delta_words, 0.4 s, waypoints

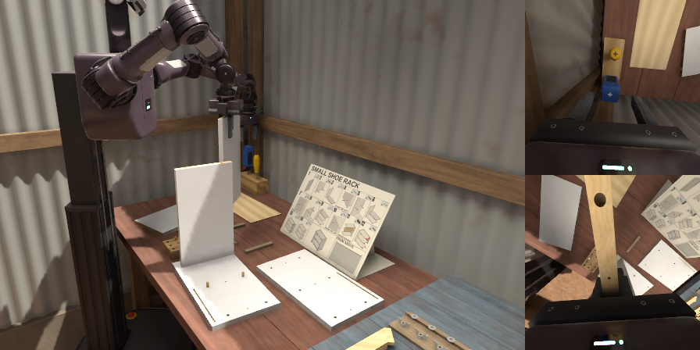R -125 290 1349, 0 100 0, 97 0 -25, 16. L -72 441 1962, 0 100 -1, -81 -1 -58, 70. Base. Camera 711, 0 31 95, 100 -1 0

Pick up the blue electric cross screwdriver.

R up 2 tipaway 0 close 16 L left 2 down 20 away 9 tipaway 1 cw 1 B500500500
